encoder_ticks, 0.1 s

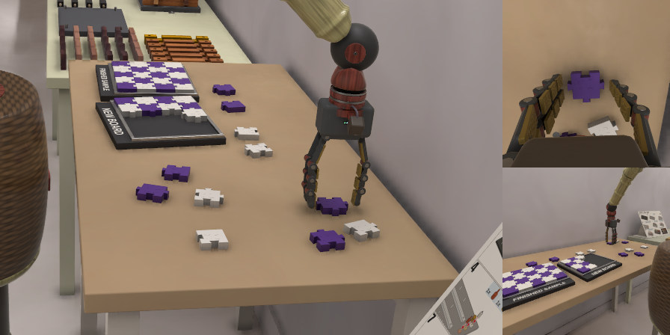R joints 23 42 25 65 0 48 -104, 687 -274 28, -1 0 -100, 99 -16 -1, 74. Torso joints 272. Base. Camera 59 -1533 659, 32 86 -39, 95 -31 9
2306,2527,2336,2784,2047,2593,868,74,272,0,0,2048

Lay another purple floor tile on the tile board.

2306,2528,2336,2783,2047,2593,869,55,272,0,0,2048
